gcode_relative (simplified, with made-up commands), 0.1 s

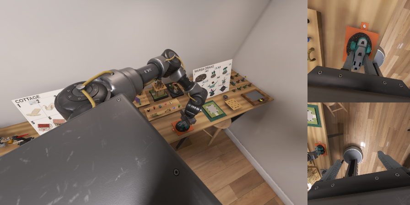R 513 -280 449, 0 0 -100, 0 -100 0, 110. L 487 175 66, 0 1 -100, -32 -95 -1, 29. Base. Head 50 53. Camera 97 57 758, 39 47 -80, 77 -64 0

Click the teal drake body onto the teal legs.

T2 G91 G1 X-0.3 Y-0.3 Z0.1 A0.0 B-0.1 C0.0 S52.1
